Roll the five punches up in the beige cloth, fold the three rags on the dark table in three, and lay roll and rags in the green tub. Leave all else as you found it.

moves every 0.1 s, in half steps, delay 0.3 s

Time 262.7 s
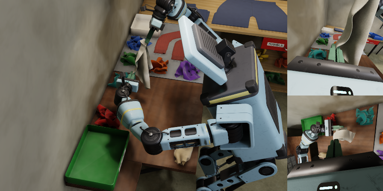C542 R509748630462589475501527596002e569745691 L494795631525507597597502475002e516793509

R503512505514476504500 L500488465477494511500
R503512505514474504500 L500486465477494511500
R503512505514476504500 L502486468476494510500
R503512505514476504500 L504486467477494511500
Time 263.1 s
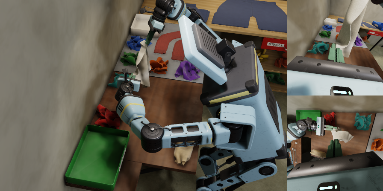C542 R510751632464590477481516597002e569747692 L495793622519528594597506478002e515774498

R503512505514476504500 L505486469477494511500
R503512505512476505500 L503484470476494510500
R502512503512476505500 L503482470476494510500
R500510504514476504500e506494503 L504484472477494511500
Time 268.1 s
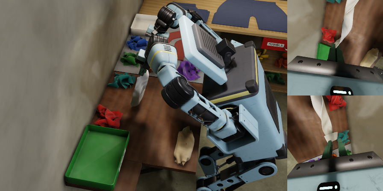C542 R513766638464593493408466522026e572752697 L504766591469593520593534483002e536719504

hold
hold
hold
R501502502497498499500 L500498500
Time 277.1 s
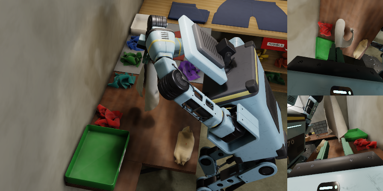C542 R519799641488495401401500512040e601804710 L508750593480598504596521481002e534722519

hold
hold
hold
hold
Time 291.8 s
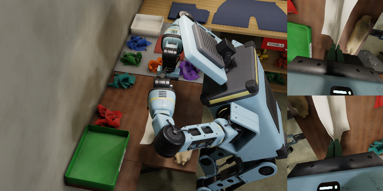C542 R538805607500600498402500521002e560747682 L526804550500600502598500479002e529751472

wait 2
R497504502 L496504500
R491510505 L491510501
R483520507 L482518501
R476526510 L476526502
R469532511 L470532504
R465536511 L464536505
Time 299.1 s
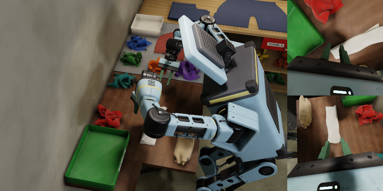C542 R534809625476570433403486521035e603773716 L500814578483599498583515554028e517755503

R487484526469492499500 L467514538506466494500
R486484524470492501500 L468516537504466495500
R484486523470494501500 L471518533503466494500
R484486523469494499500 L474520531503466494500
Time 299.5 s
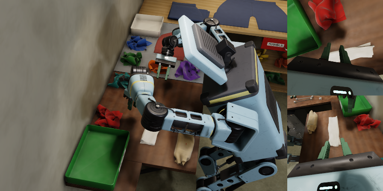C542 R531805631480554418402491519038e608777717 L492816587489599497567509573028e516759514

R483488522469492499500 L477524528504468495500
R480488521470492501500 L478524527504468495500
R479490519470494501500 L479526524504466495500
R477492520469494499503e477520493 L483528522504468495500
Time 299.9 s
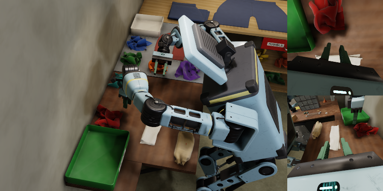C542 R528802635483536408401495516038e608780717 L487820593494600497550505587028e516762521

R476494519469492499500e469520490 L485530518504476495500
R472494516469492499504 L486534515502486496500
R465496516478496499500 L487544514500494500500
R457496518 L489550513
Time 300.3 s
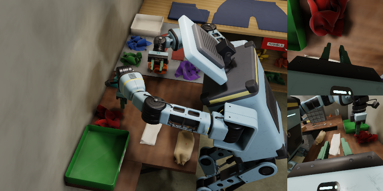C542 R523799640489512401401498511038e602785715 L482826599499600500525501597028e517768530

R459498513 L492548510500500500500
R469500507500500500500 L495536503
R483500503 L498520501
hold
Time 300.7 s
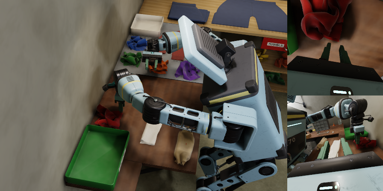C542 R516799644492500400400500508042e596789713 L480834602500600500521500598028e517772534

R500500500
hold
hold
hold
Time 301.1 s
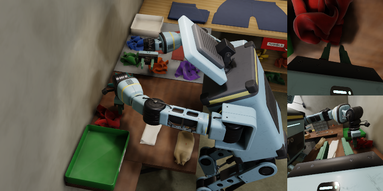C542 R512799644492500400400500508042e592789711 L479839602500600500521500598028e518775536

L500510500498500501500
L502522499497500502500
L502528499496500500500
L502526499496500500500
L500516500
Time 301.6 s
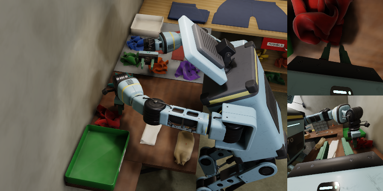C542 R512799644492500400400500508042e592789711 L479841602500600499521501598028e518776536

L500506500
hold
hold
hold
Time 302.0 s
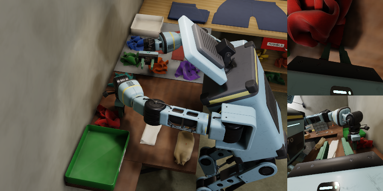C542 R512799644492500400400500508042e592789711 L479845602499600497521503598028e519778538

hold
L500502500
L500504500
L500506500
L500508500
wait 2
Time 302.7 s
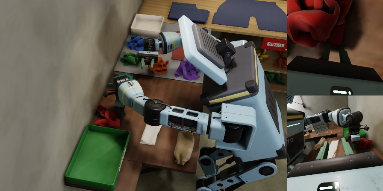C542 R512799644492500400400500508042e592789711 L479846602499600497521503598028e518778538

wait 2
L499508498500500500496
hold
L500508500500500500495
hold
L500506500
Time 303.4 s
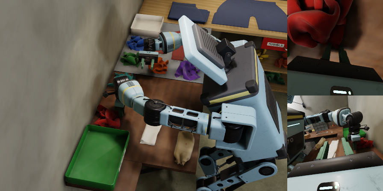C542 R512799644492500400400500508042e592789711 L479846602499600497521503598024e518778538

hold
L500506500499500498496
hold
hold
L500508500
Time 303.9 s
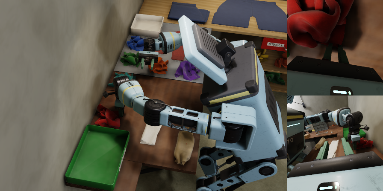C542 R512799644492500400400500508042e592789711 L479846602499600497520503598016e518778538

L500508500500500500496
hold
hold
hold
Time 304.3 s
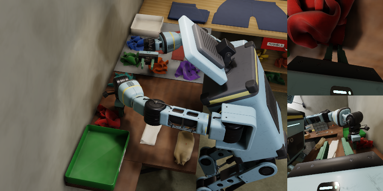C542 R512799644492500400400500508042e592789711 L479846602499600497520503598012e519778538

L503506501502500499497
hold
L501508502
hold
L501506502499500498497
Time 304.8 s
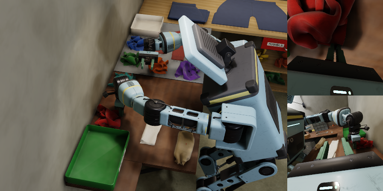C542 R512799644492500400400500508042e592789711 L479846602499600497520503598008e518778538

hold
L503508501500500500506
L502508499
L500508500499502498495
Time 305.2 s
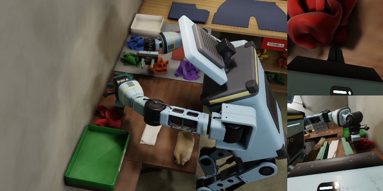C542 R512799644492500400400500508042e592789711 L479845602499600497520503598001e519778538

hold
hold
L502506499
hold
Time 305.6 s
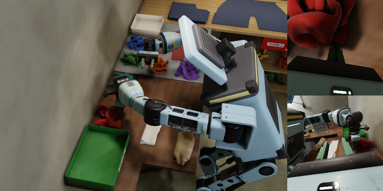C542 R512799644492500400400500508042e592789711 L479845602499600497520503598000e519778538

L500508500
hold
hold
hold
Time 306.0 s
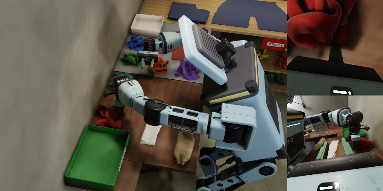C542 R512799644492500400400500508042e592789711 L479846602499600497521503598000e519778538

L502496499502500499510
L503482498504500500517
L502466496504500500500
L500454493504500500518
L497452488
L492458479502498499517
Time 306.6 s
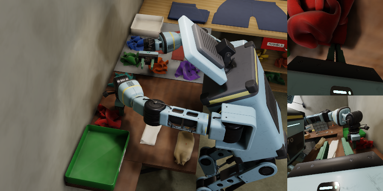C542 R512799644492500400400500508042e592790711 L479844602499600498521502598013e518778536

L490470467
L486480457499500498516
L487490454
L486498453500500500511
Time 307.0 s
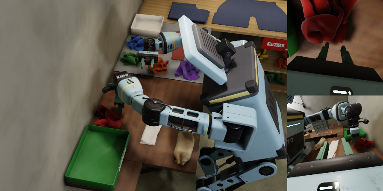C542 R512799644492500400400500508042e592789711 L479834599499600501520500598046e517772531

L487506454
L488514460500500500503
L493530472
L495544484
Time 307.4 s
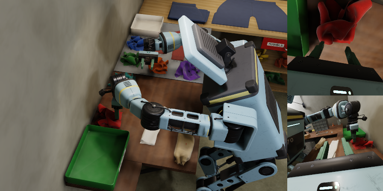C542 R512799644491500400400500509042e592789711 L475832588500600501520500598073e515771520

L500544496
L500538500
L500528500
L500520500
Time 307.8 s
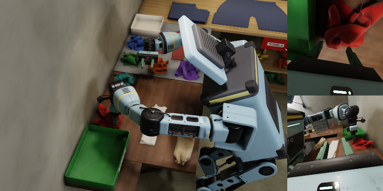C542 R512799644491500400400500509042e592789711 L474839583500600500520500598076e514775517

L500510500
hold
hold
hold
